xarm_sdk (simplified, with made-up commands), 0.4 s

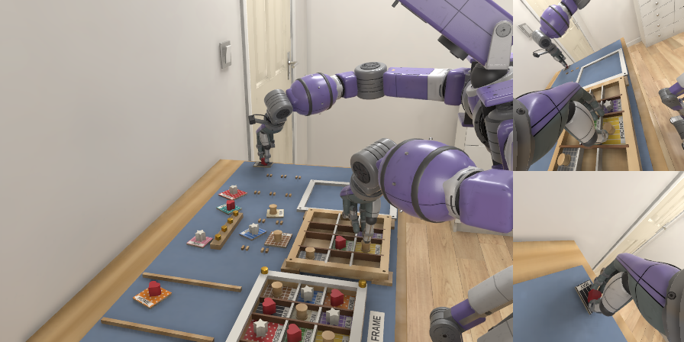R 683 -265 38, 1 0 -100, 54 -84 1, 18, tips 15 27 124, 24 58 126, 7 62 125, -10 40 66. L 334 206 62, -2 -2 -100, -40 92 -1, 27, tips 15 -26 124, 24 -67 126, 6 -67 125, -10 -42 60. Base. Camera 289 1052 531, 29 -89 -37, -96 -29 -5
right.set_servo_cartesian([682.6, -265.3, 37.5, 179.6, -0.3, 32.5])
right.set_gripper_position(163)
right.move_thumb(15.2, 27.0, 124.4)
right.move_index(23.8, 58.4, 126.1)
right.move_middle(6.7, 62.3, 125.5)
right.move_ring(-10.1, 40.4, 65.6)
left.set_servo_cartesian([334.4, 205.9, 62.4, -179.3, -1.8, -156.7])
left.set_gripper_position(235)
left.move_thumb(14.6, -25.5, 124.0)
left.move_index(23.9, -67.1, 125.5)
left.move_middle(6.5, -67.0, 125.0)
left.move_ring(-10.0, -41.6, 59.9)
base.move(0.0, 0.0, 0.0)

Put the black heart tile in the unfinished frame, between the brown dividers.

right.set_servo_cartesian([682.3, -265.1, 45.7, 179.6, -0.3, 32.5])
right.set_gripper_position(7)
right.move_thumb(16.2, 39.7, 121.4)
right.move_index(22.6, 55.6, 124.1)
right.move_middle(5.6, 56.3, 123.5)
right.move_ring(-10.1, 40.4, 61.8)
left.set_servo_cartesian([422.2, 197.0, 71.2, -179.4, -1.0, -155.6])
left.set_gripper_position(242)
left.move_thumb(14.7, -25.0, 124.0)
left.move_index(23.9, -67.7, 125.6)
left.move_middle(6.4, -67.5, 125.0)
left.move_ring(-9.9, -40.5, 65.0)
base.move(0.0, 0.2, 0.0)
